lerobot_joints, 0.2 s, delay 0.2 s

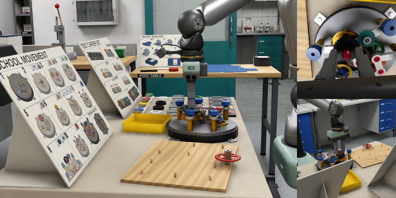R joints -21 10 9 106 -2 64 31, 426 219 99, 0 0 -100, 0 -100 0, 30. Torso joints 385. Base. Camera 410 1383 337, 12 -97 -19, -99 -12 -2
{"j1.pos": -21.2, "j2.pos": 10.0, "j3.pos": 9.5, "j4.pos": 105.7, "j5.pos": -1.9, "j6.pos": 64.4, "j7.pos": 31.4, "grip.pos": 27, "t1.pos": 385.1, "forward.pos": 0.0, "left.pos": 0.0, "turn_left.pos": 0.0}

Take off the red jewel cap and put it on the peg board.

{"j1.pos": -21.2, "j2.pos": 9.9, "j3.pos": 9.5, "j4.pos": 105.9, "j5.pos": -1.8, "j6.pos": 64.3, "j7.pos": 31.4, "grip.pos": 0, "t1.pos": 385.1, "forward.pos": 0.0, "left.pos": 0.0, "turn_left.pos": 0.0}
